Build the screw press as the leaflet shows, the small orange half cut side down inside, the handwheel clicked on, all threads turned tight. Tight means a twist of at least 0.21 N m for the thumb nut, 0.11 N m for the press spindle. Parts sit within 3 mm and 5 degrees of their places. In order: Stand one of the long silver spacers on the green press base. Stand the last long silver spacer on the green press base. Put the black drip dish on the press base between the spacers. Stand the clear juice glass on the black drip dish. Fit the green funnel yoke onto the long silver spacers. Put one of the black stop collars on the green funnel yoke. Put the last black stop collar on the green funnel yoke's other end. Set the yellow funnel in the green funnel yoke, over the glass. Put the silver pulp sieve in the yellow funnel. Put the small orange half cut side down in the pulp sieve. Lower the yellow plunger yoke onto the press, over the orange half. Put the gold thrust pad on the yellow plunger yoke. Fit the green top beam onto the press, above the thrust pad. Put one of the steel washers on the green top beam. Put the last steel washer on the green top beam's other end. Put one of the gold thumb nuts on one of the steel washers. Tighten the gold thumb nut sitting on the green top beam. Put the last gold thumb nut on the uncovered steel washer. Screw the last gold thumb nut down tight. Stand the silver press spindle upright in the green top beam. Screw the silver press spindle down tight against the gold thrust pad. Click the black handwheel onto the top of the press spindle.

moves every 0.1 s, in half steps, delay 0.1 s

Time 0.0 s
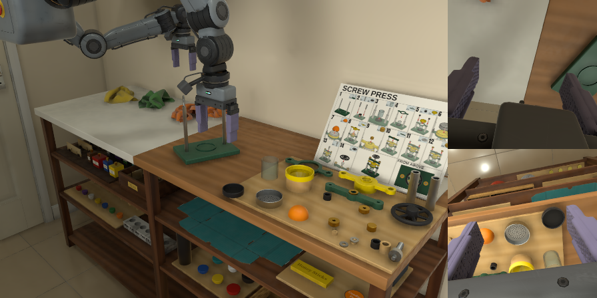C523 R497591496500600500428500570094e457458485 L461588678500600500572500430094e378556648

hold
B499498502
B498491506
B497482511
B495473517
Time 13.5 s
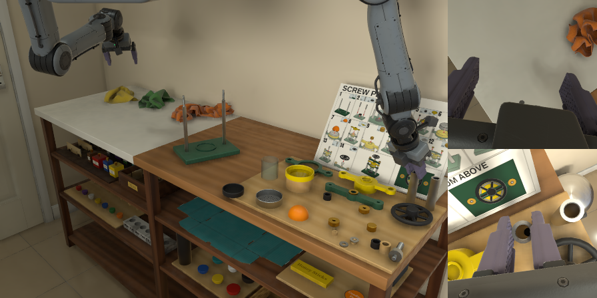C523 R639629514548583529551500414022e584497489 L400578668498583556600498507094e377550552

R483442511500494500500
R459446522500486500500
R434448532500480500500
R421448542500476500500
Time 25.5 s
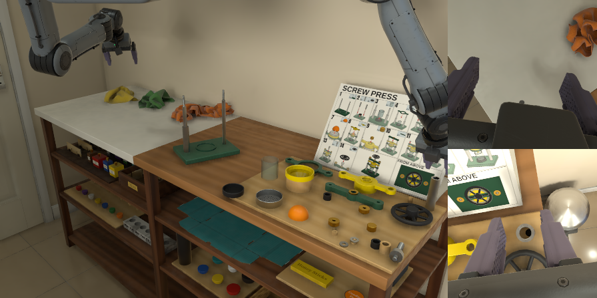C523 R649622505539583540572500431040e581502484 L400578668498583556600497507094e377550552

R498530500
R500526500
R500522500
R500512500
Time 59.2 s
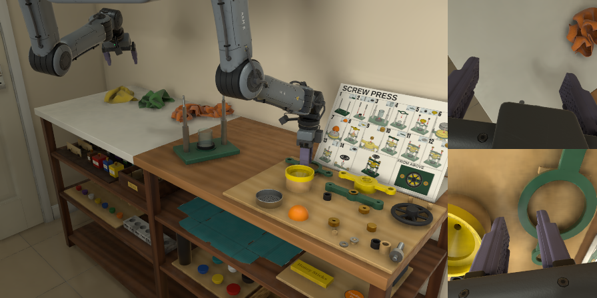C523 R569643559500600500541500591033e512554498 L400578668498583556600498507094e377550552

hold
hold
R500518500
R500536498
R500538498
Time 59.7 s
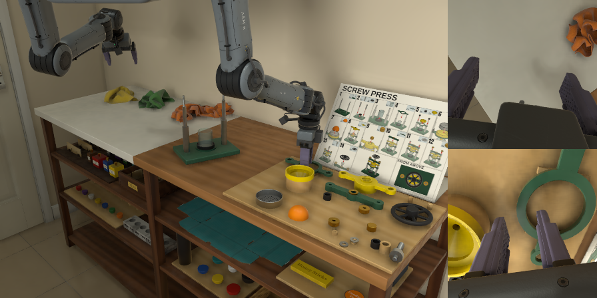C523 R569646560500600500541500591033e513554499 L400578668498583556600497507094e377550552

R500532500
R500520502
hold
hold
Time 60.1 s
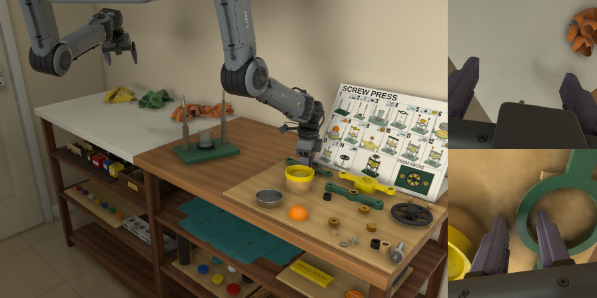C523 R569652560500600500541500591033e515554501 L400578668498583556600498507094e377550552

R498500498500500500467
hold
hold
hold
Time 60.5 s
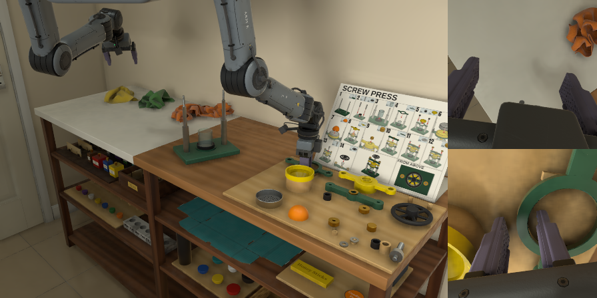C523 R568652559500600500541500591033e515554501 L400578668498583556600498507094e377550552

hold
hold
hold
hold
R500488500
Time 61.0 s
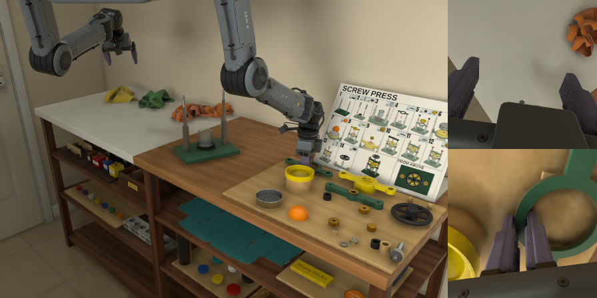C523 R569652559500600500541500591013e515554501 L400578668498583556600497507094e377550552

R498474502500498500500
R489458511500492500500
R475444523500486500500
R458434534500478500500
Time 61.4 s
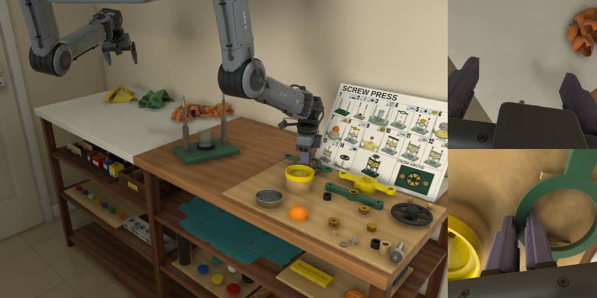C523 R567645561500600500537500593013e511554498 L400578668498583556600497507094e377550552

R446430541500474500500
R439430543500470500500
R436430540500468500500
R434430538500468502500
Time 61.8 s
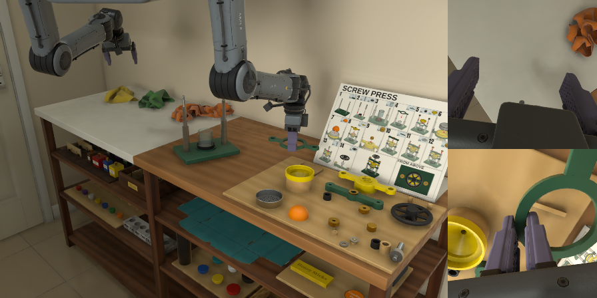C523 R555629570501600500517500599013e506555495 L400578668498583556600497507094e377550552

R432432536500468502500
R430432536500466500500
R428434534500464500500
R428434534500464502500
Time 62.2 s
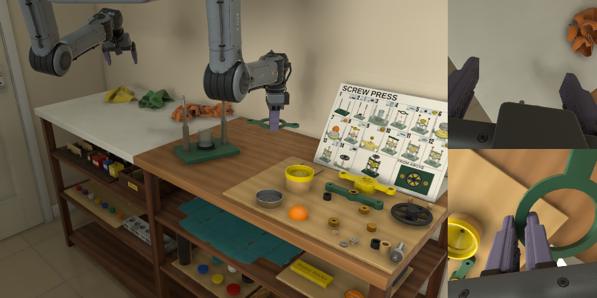C523 R539614577501600500491500600013e503555494 L400578668498583556600498507094e377550552

R428436534500466502500
R426438536500466500500e480498527
R424442540500466500500
R419446543500466502500
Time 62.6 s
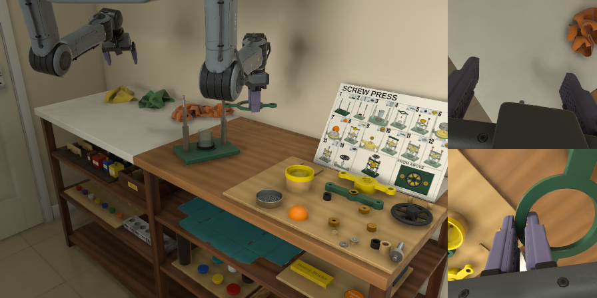C523 R523600585501600500465500594013e499554500 L400578668498583556600498507094e377550552

R417454545500466502500
R419466549500468500500
R419476555500470500500
R423492558500474500500
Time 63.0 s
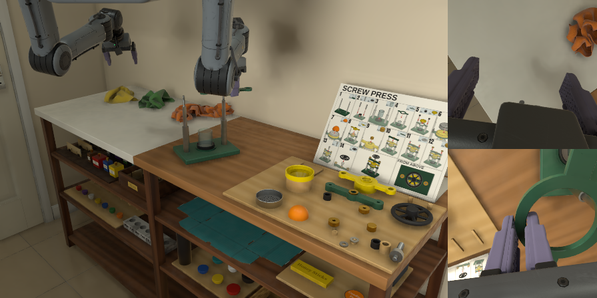C523 R505591595500600500442500582013e496553509 L400578668498583556600498507094e377550552

R431504554500476502500
R452512541500482502500
R470514528502490500500
R487510513502496500500
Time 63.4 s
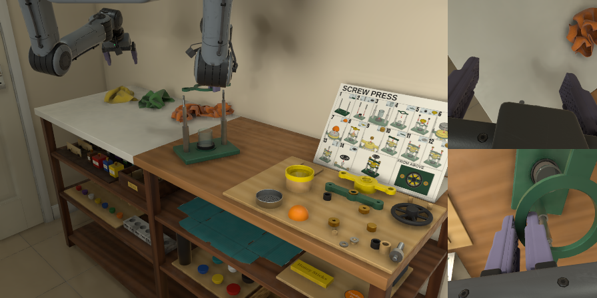C523 R491592606500600499430501572013e496551518 L400578668498583556600498507094e377550552

hold
hold
hold
R500510500
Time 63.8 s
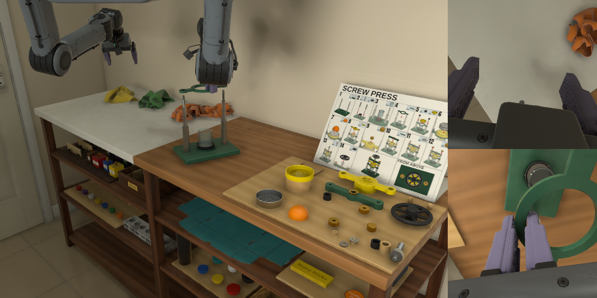C523 R490593607500600500430500571013e496551518 L400578668498583556600498507094e377550552

R500520500
R500522500
R498522502
R500532500
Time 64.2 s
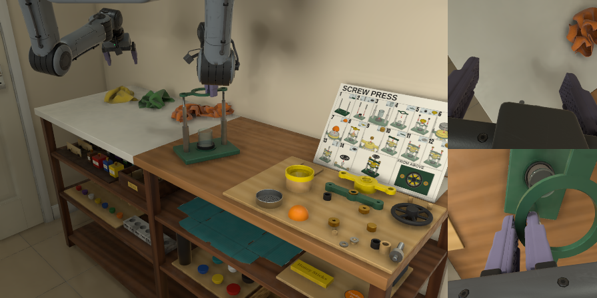C523 R490598607500600500430500571013e498551518 L400578668498583556600497507094e377550552

R502542500
R502540500
R500530500
R498524500
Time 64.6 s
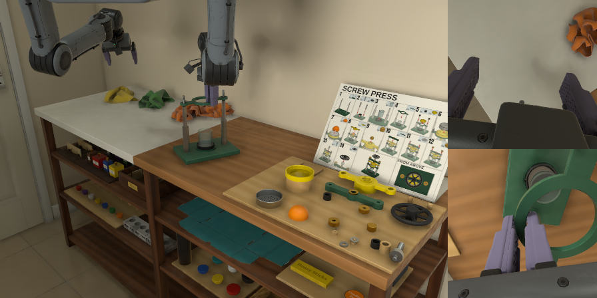C523 R490606607500600500430500571013e500551518 L400578668498583556600497507094e377550552

R500528500
R500542502
R500558500
R500562500
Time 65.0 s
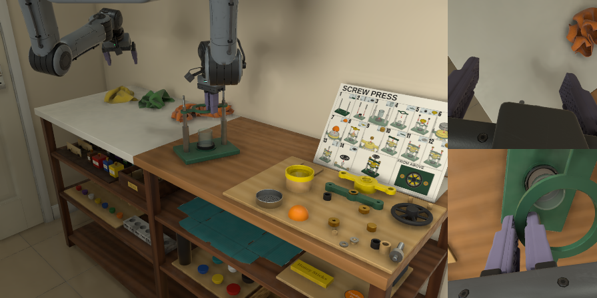C523 R490616607500600500430500571013e503551519 L400578668498583556600498507094e377550552

R500558500
R500542500
R500526500
R500512500
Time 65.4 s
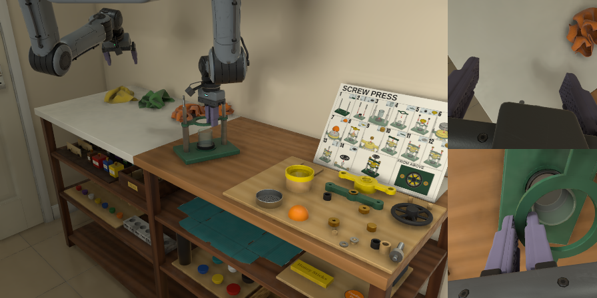C523 R490626607500600500430500571013e504550521 L400578668498583556600498507094e377550552

hold
hold
R500500498500500500511
hold
R498498500
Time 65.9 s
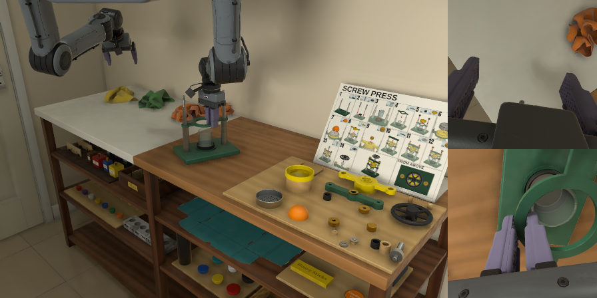C523 R491626607500600500430500571013e505551520 L400578668498583556600497507094e377550552

hold
hold
hold
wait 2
R502486500
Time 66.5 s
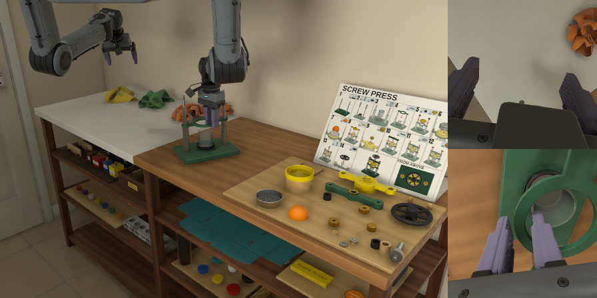C523 R490626607500600500430500571024e504551520 L400578668498583556600497507094e377550552

R504470496500498500500
R513468481498492502500
R526474461496486504500
R542480438492478506500
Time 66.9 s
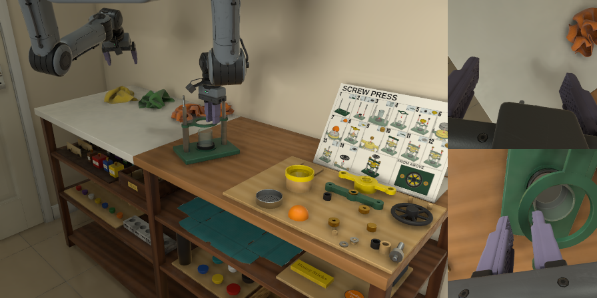C523 R492620604499600500427500568024e503552515 L400578668498583556600497507094e377550552

R557482421490470507509
R563488413490466507500
R565492412490464505500
R563494413488464505500e468502470
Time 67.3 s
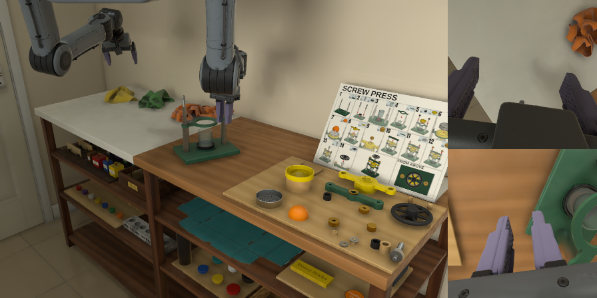C523 R505616587495600492413499550024e498554503 L400578668498583556600497507094e377550552

R563494417486464505500
R561496421486464503500
R558498425486466503500
R539498450490478501500
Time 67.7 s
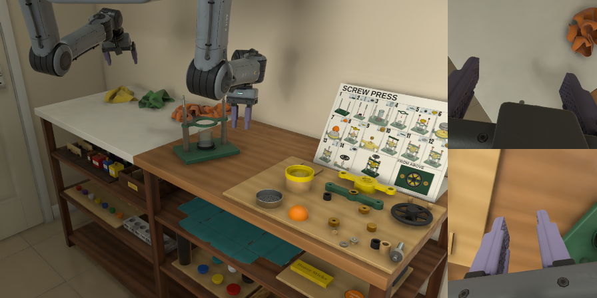C523 R518615569495598482403500525033e492554498 L400578668498583556600497507094e377550552

R513498483496490500500
hold
hold
hold
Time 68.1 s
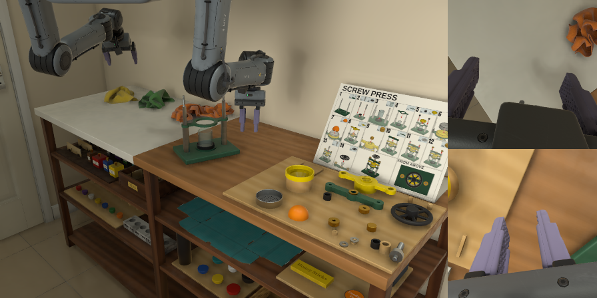C523 R522615565496598478401500517033e492554498 L400578668498583556600497507094e377550552

R509504488504500498507
R522510473510500499500
R535518452516500499500
R546520439520500497500
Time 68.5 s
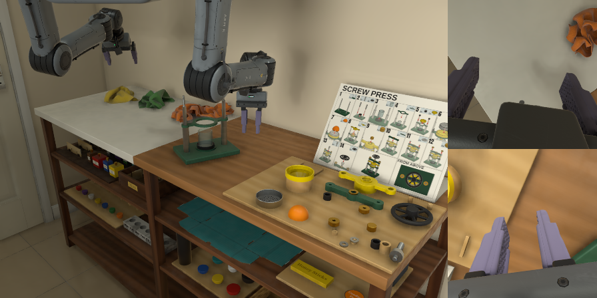C523 R525616561497599483401500517036e493554490 L400578668498583556600497507094e377550552

R554522425520496495500
R559520419516494497500
R561518415510490499500
R559518415506486500500e510490457
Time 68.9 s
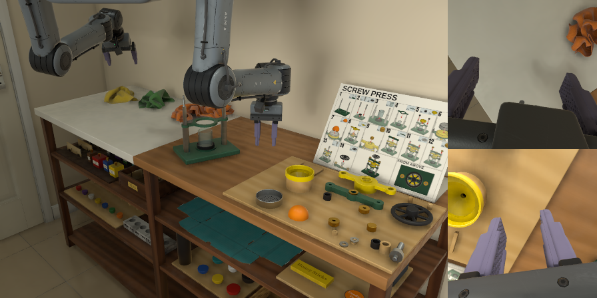C523 R537621544499600496401500514040e494552474 L400578668498583556600497507094e377550552

R559516413500482500500e516494471
R561514411492480500500
R559512409486478499500
R559510407482474499500e523496483
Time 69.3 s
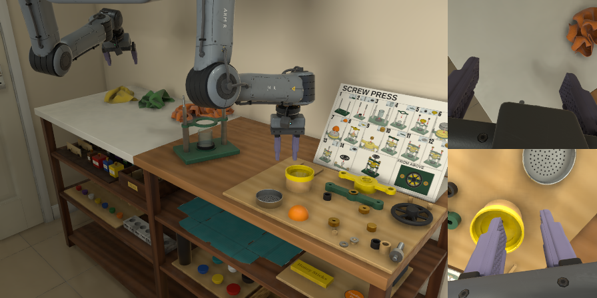C523 R550624525500600494400500499040e498551469 L400578668498583556600497507094e377550552

R562508405478472499500e534492472
R561508407478472497500e555482453
R563506407478472495500e572470432
R563506405478470495500
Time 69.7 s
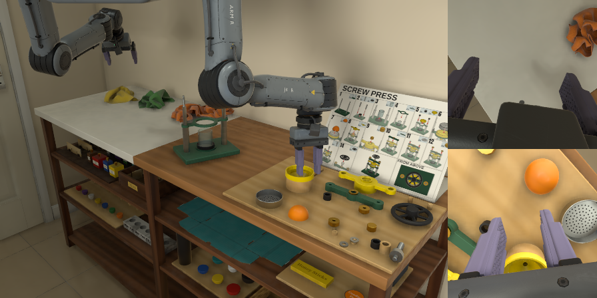C523 R564626504505598480402500478040e510547459 L400578668498583556600497507094e377550552

R563506409478470493500
R563506409480472491500
R563506409480472491500
R563508409480472491500
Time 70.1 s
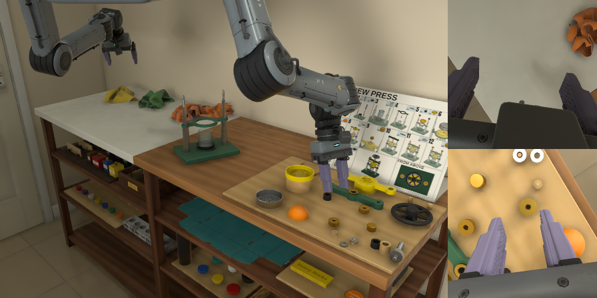C523 R578628484516593466410500457040e529533443 L400578668498583556600497507094e377550552

R565510412483472489500
R561516415485472489500
R546536435488478491500
R530554458492486494500
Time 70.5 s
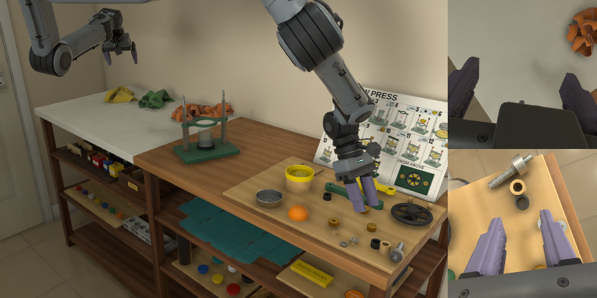C523 R592631465531586459421500439040e545518438 L400578668498583556600497507094e377550552

R515554481496494496500
R504540494
R500520502
hold
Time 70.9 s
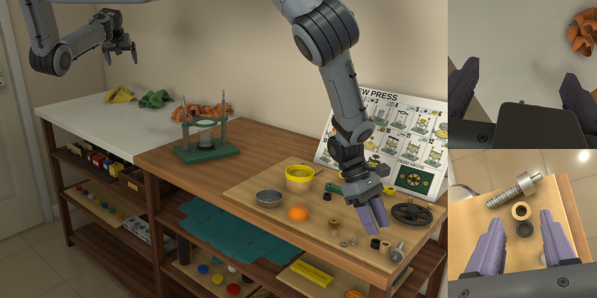C523 R595642461535584458423500436040e548521443 L400578668498583556600498507094e377550552

R500500500
hold
R500500500500498500500
hold
